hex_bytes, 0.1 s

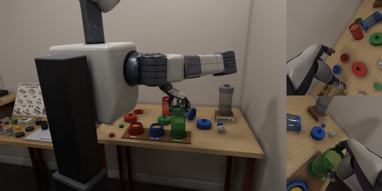R 170 411 1008, 0 100 0, 100 0 2, 72, tips 15 5 124, 23 92 125, 6 92 125, -10 43 56, -22 42 51. L -151 297 1256, 2 100 2, -69 3 -72, 96, tips 15 10 124, 24 -103 125, 6 -104 125, -10 -40 66, -21 -39 59. Base. Camera 1391, -1 30 95, 100 5 0

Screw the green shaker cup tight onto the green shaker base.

7FB8017F08008008006157F377F8008068487FA800848801800800800800800800800800800800800800000800800800800800800800800800800800800800800800800800800
